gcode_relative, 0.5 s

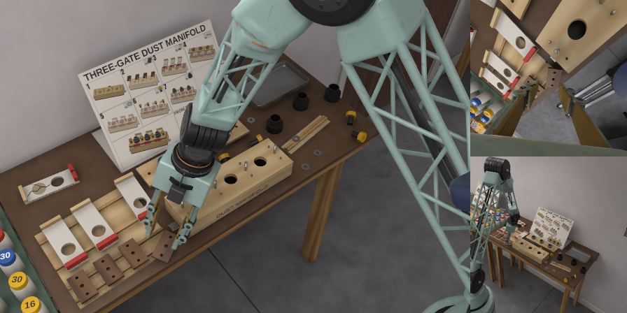R 654 318 87, 7 34 -94, -82 -52 -25, 57. Camera 69 573 1117, 50 -40 -77, -61 -79 1

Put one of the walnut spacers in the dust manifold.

G91 G1 X-2.3 Y0.0 Z-24.1 A0.2 B-0.4 C0.5 S57.2
